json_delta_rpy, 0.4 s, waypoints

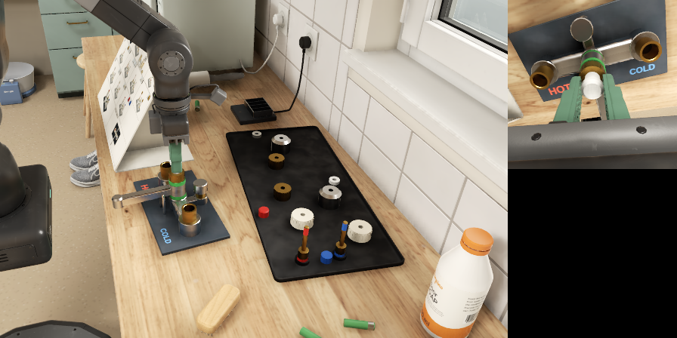R 435 -101 125, 0 0 -100, -10 -100 0, 22. Base. Camera 299 -918 670, 29 78 -56, 95 -32 4

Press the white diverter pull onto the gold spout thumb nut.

{"arm": {"position": {"x": -0.2, "y": -0.1, "z": 4.5}, "grip": 0.31}, "base": {"forward": 0.1, "left": 0.1, "turn_left": 0.0}}
